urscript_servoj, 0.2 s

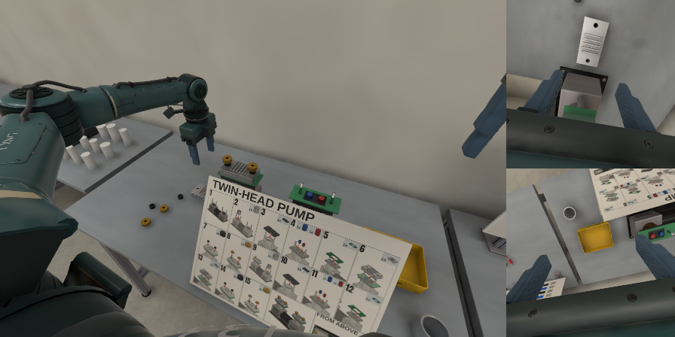R joints 135 35 -103 99 -52 98 -118, 393 -136 477, 0 0 -100, 0 100 0, 110. L joints 90 60 -98 72 92 -83 -75, 519 445 200, 0 0 -100, 100 5 0, 69. Torso joints 452. Base. Head 29 40. Camera 104 41 610, 67 37 -64, 48 -88 0
servoj([2.3538, 0.6074, -1.8045, 1.7214, -0.9114, 1.7108, -2.0575]) # right
rq_move(0) # right
servoj([1.5702, 1.0387, -1.7023, 1.2492, 1.6114, -1.4474, -1.3091]) # left
rq_move(96) # left
set_torso([0.452])
set_base([0.000, 0.000, 0.0000])
set_head([0.4984, 0.6999])

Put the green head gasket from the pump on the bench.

servoj([2.3514, 0.6094, -1.8060, 1.7265, -0.9142, 1.7061, -2.0563]) # right
servoj([1.6455, 1.0046, -1.6909, 1.3343, 1.6167, -1.5332, -1.1908]) # left
rq_move(89) # left
set_torso([0.454])
